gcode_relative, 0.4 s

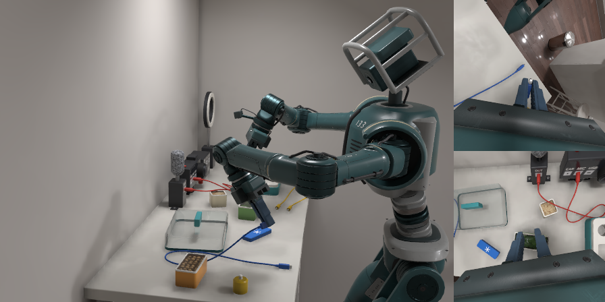R 477 -82 172, 41 11 -90, 25 -97 -1, 22. L 345 311 128, -54 9 -84, -55 72 43, 8. Base. Camera 194 1699 666, 18 -95 -25, -98 -19 2

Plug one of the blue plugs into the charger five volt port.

T2 G91 G1 X16.2 Y-13.2 Z7.2 A7.5 B4.9 C13.1 S0.0
